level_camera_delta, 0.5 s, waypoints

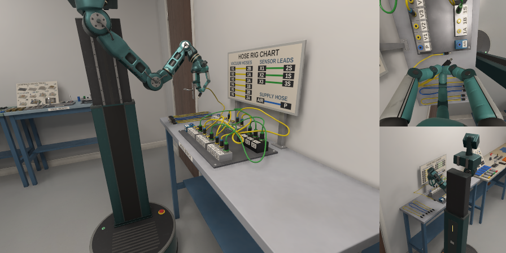R 55 129 1089, 3 99 -16, -96 7 27, 2, tips 0 -10 152, 6 3 150, -9 5 152. Base. Camera 1230, -2 30 95, 100 6 0

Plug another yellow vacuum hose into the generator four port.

R530490450523515473498t500503499i497498498m507496496 B500500500
